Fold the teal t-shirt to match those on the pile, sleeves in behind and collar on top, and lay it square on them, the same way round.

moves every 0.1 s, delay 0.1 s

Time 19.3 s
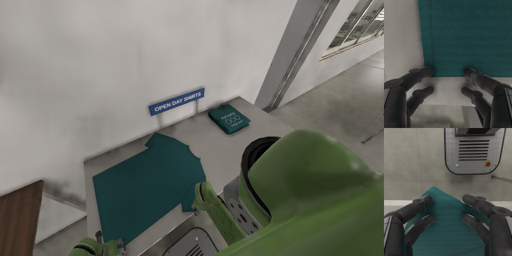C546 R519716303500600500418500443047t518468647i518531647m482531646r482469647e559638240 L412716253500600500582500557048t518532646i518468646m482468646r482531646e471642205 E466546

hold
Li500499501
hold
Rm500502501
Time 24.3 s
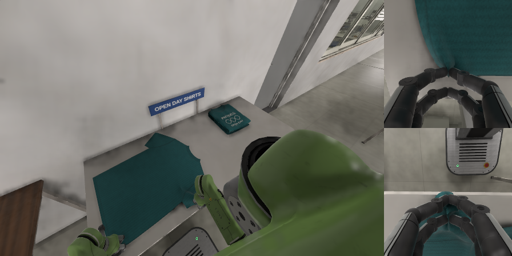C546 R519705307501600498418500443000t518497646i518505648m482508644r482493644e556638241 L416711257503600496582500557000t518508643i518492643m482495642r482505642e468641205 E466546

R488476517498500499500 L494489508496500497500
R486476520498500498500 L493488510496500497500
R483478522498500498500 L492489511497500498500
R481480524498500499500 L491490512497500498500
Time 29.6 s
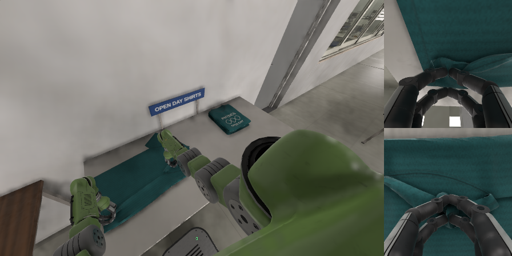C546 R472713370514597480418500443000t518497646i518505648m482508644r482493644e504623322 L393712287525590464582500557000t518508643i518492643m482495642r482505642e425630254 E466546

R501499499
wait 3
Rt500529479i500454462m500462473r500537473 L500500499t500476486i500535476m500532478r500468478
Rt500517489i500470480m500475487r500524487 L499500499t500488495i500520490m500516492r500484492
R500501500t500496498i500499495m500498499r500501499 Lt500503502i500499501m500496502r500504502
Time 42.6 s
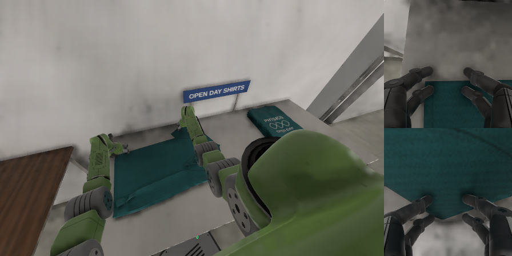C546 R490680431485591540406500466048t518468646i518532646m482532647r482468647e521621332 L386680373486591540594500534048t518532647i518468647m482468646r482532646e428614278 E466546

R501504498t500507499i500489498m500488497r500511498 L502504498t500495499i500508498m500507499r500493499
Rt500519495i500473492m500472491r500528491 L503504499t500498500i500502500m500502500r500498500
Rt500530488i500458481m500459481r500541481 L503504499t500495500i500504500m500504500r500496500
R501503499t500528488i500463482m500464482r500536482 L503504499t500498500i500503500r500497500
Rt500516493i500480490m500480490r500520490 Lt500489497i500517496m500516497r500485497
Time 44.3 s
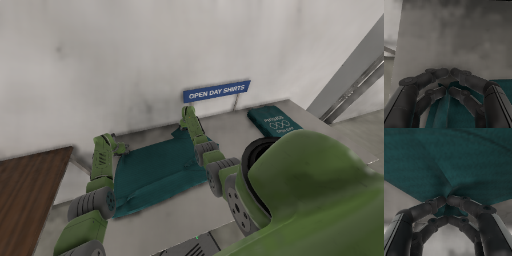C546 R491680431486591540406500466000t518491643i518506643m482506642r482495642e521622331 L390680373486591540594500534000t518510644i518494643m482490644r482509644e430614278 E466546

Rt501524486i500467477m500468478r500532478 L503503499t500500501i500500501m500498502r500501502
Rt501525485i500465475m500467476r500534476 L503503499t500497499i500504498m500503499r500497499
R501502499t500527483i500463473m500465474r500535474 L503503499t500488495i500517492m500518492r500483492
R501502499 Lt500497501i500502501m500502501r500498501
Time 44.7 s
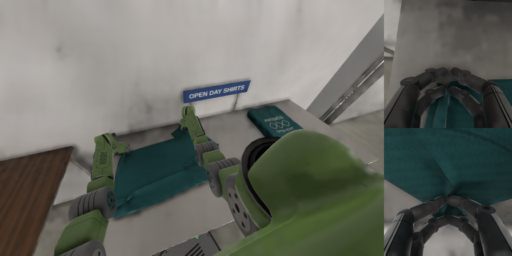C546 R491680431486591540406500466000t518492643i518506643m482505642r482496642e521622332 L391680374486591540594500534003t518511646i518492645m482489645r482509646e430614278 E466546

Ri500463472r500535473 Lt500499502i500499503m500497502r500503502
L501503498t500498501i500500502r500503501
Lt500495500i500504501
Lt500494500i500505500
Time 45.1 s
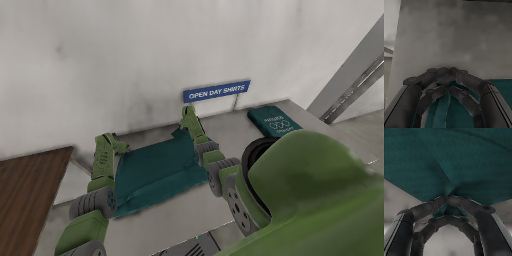C546 R491680431486591540406500466000t518492643i518506643m482505642r482496642e521622332 L391680374486591540594500534000t518508647i518494647m482490646r482510646e430614278 E466546

Lt500494500i500506500
Lt500492496i500511495m500507498r500493498
Lt500478487i500531481m500526487r500474487
Lt500468477i500544464m500540472r500460472
Lt500464474i500548458m500544466r500456466
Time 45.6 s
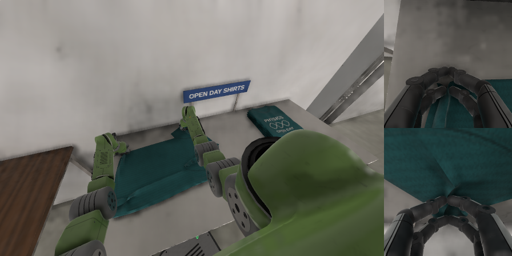C546 R491680431486591540406500466000t518492643i518506643m482505642r482496642e521622332 L391680374486591540594500534000t518505647i518495648m482491645r482508645e431614278 E466546

hold
Lt500466475m500543467
R500501499 Lr500457467
R500497499 L501501499
R501493498501500500500 L500498499501500500500
R501488497 L500495498
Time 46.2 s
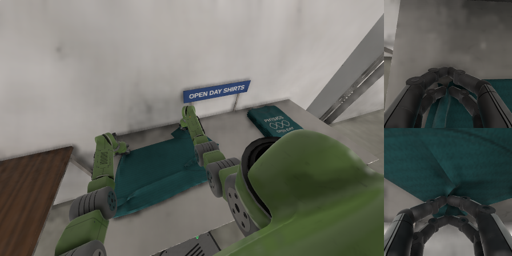C546 R491679431486591540406500466000t518492643i518506643m482505642r482496642e521621331 L392680374486591540594500534000t518504647i518495648m482492645r482508645e431614278 E466546

R501485496 L500492496502500500500
R501482494501500501500 L501490495502500501500
R502481491 L501490495502500501500
R504480490501500500500 L502490494502500501500
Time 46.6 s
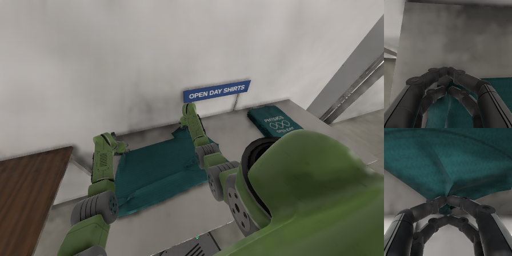C546 R492673429485590541406500466000t518492643i518506643m482505642r482496642e522623329 L392676373485590542594500534000t518504647i518495648m482492645r482508645e432617275 E466546

R505479488501500500500 L503490492502500500500
R506480484501500500500 L503489490502500500500
R506480481 L503489489502500501500
R507481478501500500500 L504490487502500501500
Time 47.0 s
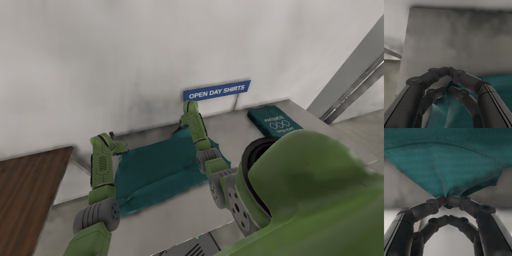C546 R494664423485589542406500466000t518492643i518506643m482505642r482496642e524626325 L393672370484588544594500534000t518504647i518495648m482492645r482508645e433621271 E466546

R508483479 L505492488502500501500
R505491486 L502495492
R501497495500500500500 L500499497501500500500
hold
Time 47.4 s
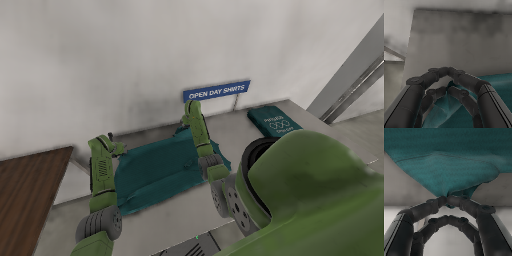C546 R496658417485589543406500466000t518492643i518506643m482505642r482496642e525629320 L394668367483587547594500534000t518504647i518495648m482492645r482508645e435625267 E466546

R500501500
L500500499
hold
hold
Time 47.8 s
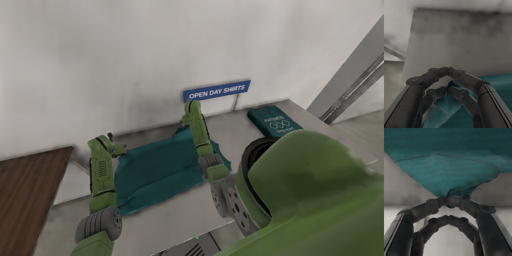C546 R496658417485589543406500466000t518492643i518506643m482505642r482496642e525629319 L394669366483587547594500534000t518504647i518495648m482492645r482508645e435625266 E466546

hold
hold
hold
hold
hold
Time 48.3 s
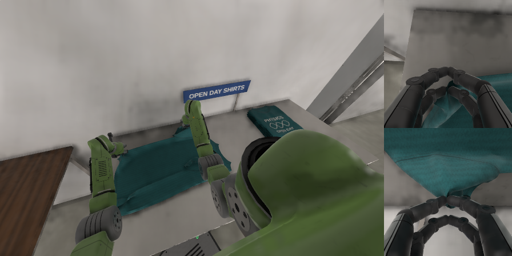C546 R496658417485589543406500466000t518492643i518506643m482505642r482496642e525629320 L394669367483587547594500534000t518504647i518495648m482492645r482508645e435625266 E466546

hold
R502497494 L501499496
R503495489 L502497493
R505493484 L503496491501500500500
R506492481501500501500 L504496489502500501500
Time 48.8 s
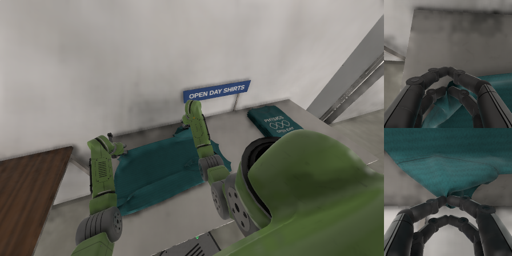C546 R497657415485589543406500467000t518492643i518506643m482505642r482496642e526630318 L395668365483587547594500534000t518504647i518495648m482492645r482508645e436626265 E466546

R507492479 L504496488502500501500
R509493477501500500500 L504496487502500500500
R510495474 L505497485502500500500
R510497471501500500500 L505498484502500501500
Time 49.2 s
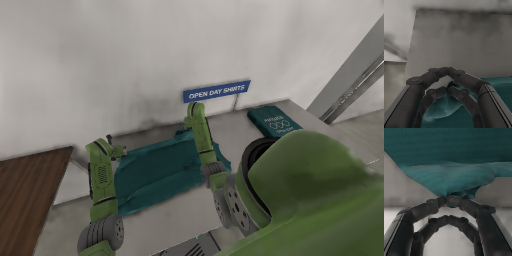C546 R500654407484588545406500467000t518492643i518506643m482505642r482496642e528633312 L396666361483585549594500534000t518504647i518495648m482492645r482508645e437629261 E466546

R510498469 L506500483502500501500
R511501468 L506500483502500501500
R512504468501500501500 L506502482502500501500
R512508469 L506504483503500501500
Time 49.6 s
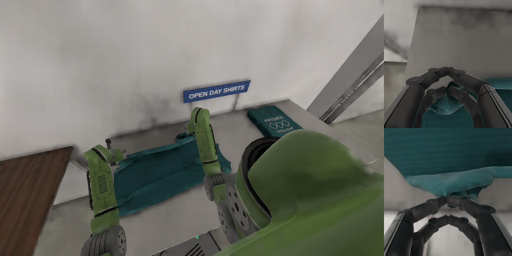C546 R505653394484587546406500467000t518492643i518506643m482505642r482496642e531637301 L399665355482583552594500534000t518504647i518495648m482492645r482508645e440634254 E466546

R511511470 L506506483503500501500
R510514472501500500500 L506507484502500501500
R509516475 L505508486502500500500
R508518477501500500500 L505509488502500500500
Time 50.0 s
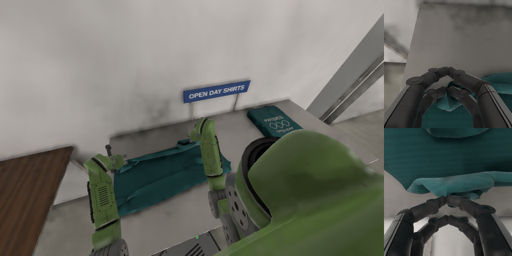C546 R510657382483586547406500467000t518492643i518506643m482505642r482496642e535642287 L401667348480581555594500534000t518504647i518495648m482492645r482508645e444638246 E466546

R507519481 L504511489502500501500
R506521484 L503511491503500501500
R504520488501500501500 L502511493
R503519491 L502510495502500501500
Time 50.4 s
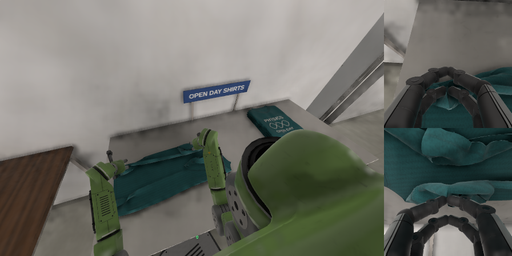C546 R513665374483586548406500467000t518492643i518506643m482505642r482496642e538645276 L403671344480579558594500534000t518504647i518495648m482492645r482508645e446641240 E466546

R502518493501500500500 L501509496502500501500
R502517495 L501509497
R501514497 L501508498501500500500
R501512498 L501506498501500501500
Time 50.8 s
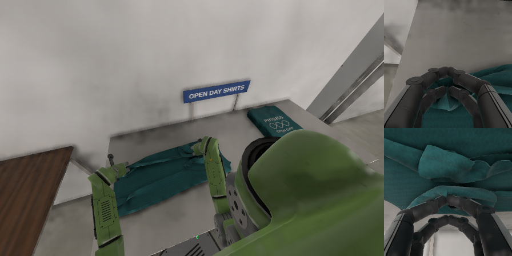C546 R513672372482585549406500466000t518492643i518506643m482505642r482496642e539646270 L403674343479577560594500534000t518504647i518495648m482492645r482508645e448643236 E466546

R500507499501500500500 L500504499
L500502499501500500500
hold
hold
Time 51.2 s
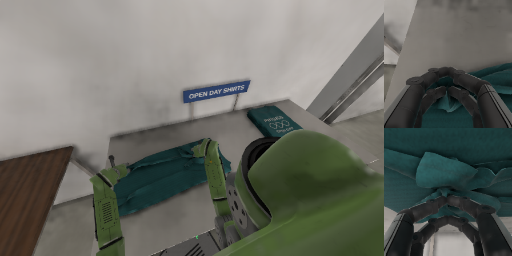C546 R514675371482585550406500466000t518492643i518506643m482505642r482496642e539646268 L403676342478577560594500534000t518504647i518495648m482492645r482508645e448643235 E466546

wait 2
L500500500
R501501500
L500501500
L500501500
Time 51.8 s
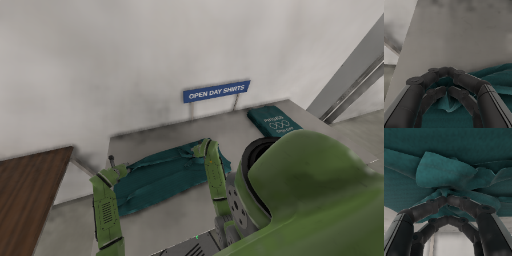C546 R514675371482585550406500466000t518492643i518506643m482505642r482496642e539646268 L403676342479577561594500534000t518504647i518495648m482492645r482508645e448643235 E466546

hold
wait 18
Ri500463473r500535474 L499500499i500547459r500458467
Rt501519490i500472483m500474484r500526484 Lt500474483i500538472m500535478r500465478
Rt501504499i500493497m500494498r500506498 L498501499t500494495i500513491m500513494r500487494
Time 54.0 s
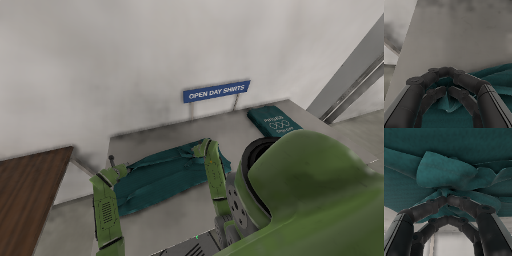C546 R514675372482585550406500466000t518492643i518506643m482505642r482496642e539646268 L403676343479577561594500534000t518504647i518495648m482492645r482508645e448643236 E466546

Rt500493503i500509503m500510504r500490504 L498501499t500503499i500499498m500502500r500498500
Rt500488503i500516504m500515504r500485504 L497501499t500509500i500491499m500494501r500506501
Rt500491503i500513504m500509503r500490503 Lt500504500i500495500m500497501r500503501
Rt500492501i500511502m500510501r500490501 L498501499t500507501i500491501m500492501r500508501
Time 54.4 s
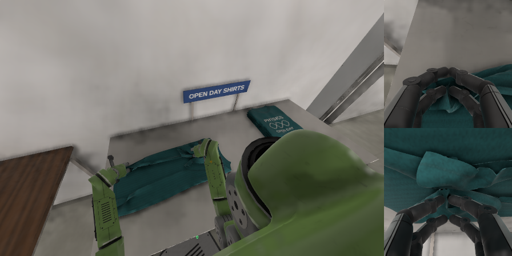C546 R514675372482585550406500466011t518485646i518512645m482512645r482488646e539646268 L402676343479577561594500534000t518509646i518493646m482490646r482510646e448643236 E466546

Rt500499500i500502500m500503500r500496500 L498500499t500503500i500496500m500497500r500503500
Rt500495499i500506499m500508500r500492500 L498500499t500508500i500492500m500493500r500507500
Rt500499499i500501499m500502500r500498500 L498501499t500502500i500498500m500499500r500501500
Rt500494500i500506500m500507500r500493500 L498501499t500506500i500493500m500494500r500506500
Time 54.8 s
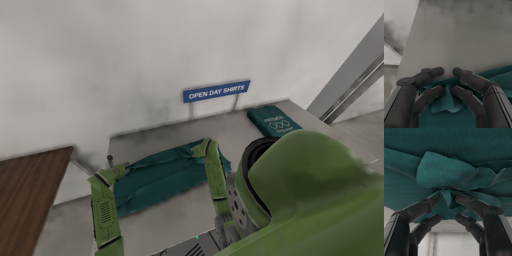C546 R514675372482585550406500466026t518479647i518521647m482521647r482479647e539646268 L402676343479577561594500534014t518516647i518485646m482485646r482516647e448643236 E466546

Rt500498500i500503500m500503500r500498500 L498501499t500502500i500497500m500497500r500502500
Rt500493500i500508500m500508500r500493500 L498500499t500508500i500492500m500492500r500507500
Rt500493500i500507500m500507500r500493500 L498500499t500511500i500488500m500488500r500511500
L498500499t500511500i500489500m500488500r500511500
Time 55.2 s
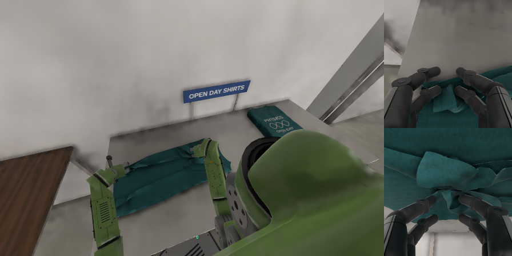C546 R514675372482585550406500466037t518474647i518526646m482527647r482474647e539646268 L401676342479577561594500534026t518521647i518479647m482480646r482521647e447643236 E466546

R500500499 L498500499m500492500
R500498498 L499496498499499500500
R500495497499500500500 L501492497498497499500
R501493497 L502489496497495499500
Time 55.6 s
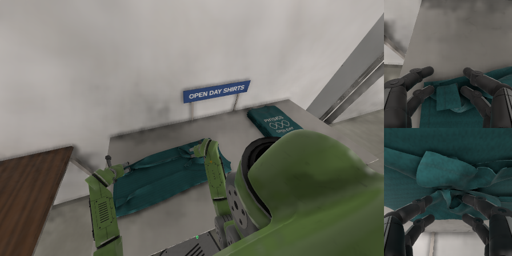C546 R514675371482585550406500467048t518468647i518531646m482532647r482468647e539646268 L400675342478577560594500534047t518532647i518469647m482468647r482531647e447643237 E466546

R501493498498500500500 L503488495497495499500
R501492497 L503487494497495498500
R501492497498500499500 L502486494497494498500
R501491497498500499500 L502486494496494498500
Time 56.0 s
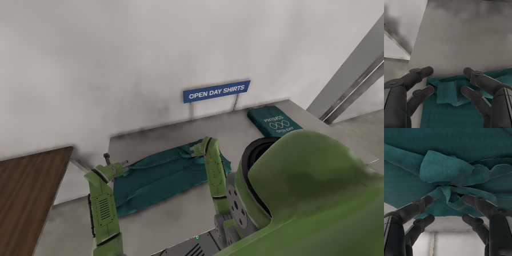C546 R514671370483586548406499467048t518468647i518532646m482532647r482468647e539646270 L401670340476580555591499541048t518532647i518468647m482468647r482531647e447641238 E466546

R501490498498500499500 L503487493496493498500
R501491498498500499500 L503490492496492498500
R500491498498500499500 L503492492496492497500
R500491498498500499500 L503493491496490496500
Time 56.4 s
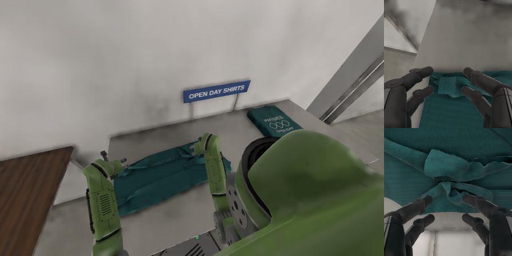C546 R514667370484588545406500467048t518468647i518532646m482532647r482468647e538645272 L402665337473583548586499550048t518532647i518468647m482468647r482531647e447640240 E466546

R500491498498500500500 L503494490497487494500
R500493499497500499500 L503495489497485494500
R500493499497500499500 L503495488497485494500
R500494500496500499500 L503495487497484493500
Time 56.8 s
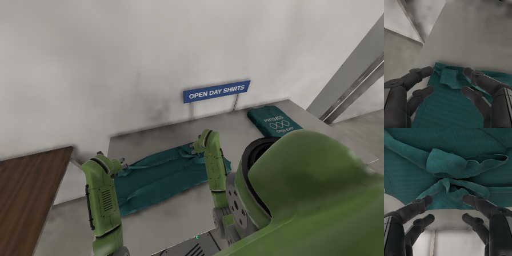C546 R514663369485589542406500467048t518468647i518532646m482532647r482468647e538644276 L403662333472588539576496565048t518532647i518468647m482468647r482531647e447638243 E466546

R500494500495500498500 L503495486498484493500
R500494501495500498500 L502495486498484493500
R499494501495500498500 L502496485497484493500
R499495502495500498500 L502496484497484493500
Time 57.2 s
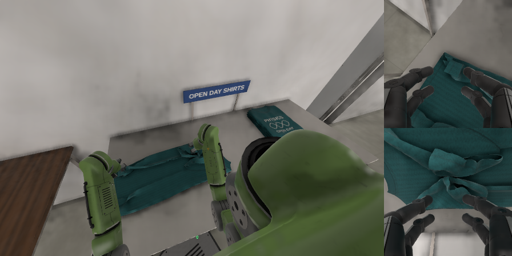C546 R514661369487592537406500467048t518468647i518532646m482532647r482468647e537642281 L404660327473591530558491581048t518532647i518468647m482468647r482531647e446636244 E466546

R498494503495500498500 L502496483497484493500
R497494503495500498500 L501496483497484493500
R497495503495500498500 L500497482497484493500
R497496504495500498500 L500498482497485493500
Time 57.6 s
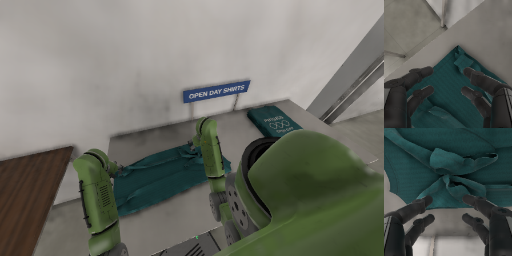C546 R513658371490595529406500467048t518468647i518532646m482532647r482468647e535638287 L405658320476595520536490593048t518532647i518468647m482468647r482531647e446633244 E466546

R497496505495500499500 L501498482497485493500
R496496505496500499500 L501498482498485494500
R496497505496500498500 L500499482498485494500
R497497505496500498500 L500499482497486494500
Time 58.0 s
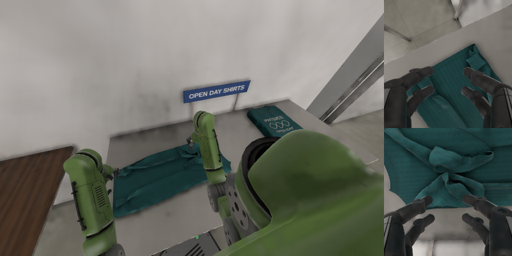C546 R512656373492597522406500467048t518468647i518532646m482532647r482468647e533634294 L405656313482598512513490599048t518532647i518468647m482468647r482531647e445631243 E466546

R497497505496500499500 L500500481497487494500
R496498505496500499500 L500499482498488494500
R496499505496500499500 L500500483498488494500
R496499505497500499500 L500500483498489495500
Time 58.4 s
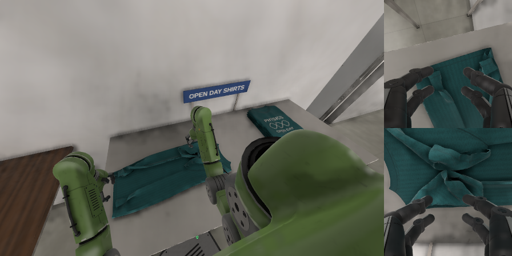C546 R511655375494599516406500467048t518468647i518532646m482532647r482468647e531630299 L405656305489599506492493599048t518532647i518468647m482468647r482531647e444628240 E466546

R496499505497500499500 L500501484498489496500
R497499505497500499500 L500501485498490496500
R497500504498500499500 L500501486498491496500
R497500504498500499500 L500500487499492496500
